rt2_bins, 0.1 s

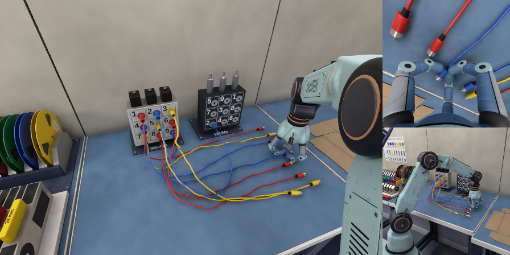R 418 -275 -1, -1 -5 -100, 98 18 -1, 7, tips 0 -15 132, 8 7 129, -4 8 129. Base. Head -18 38. Camera 76 183 488, 75 -24 -62, -31 -95 0

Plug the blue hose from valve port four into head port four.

0 128 129 137 128 128 128 255 128 126 129 130 129 130 126 129 130 128 128 128 128 128
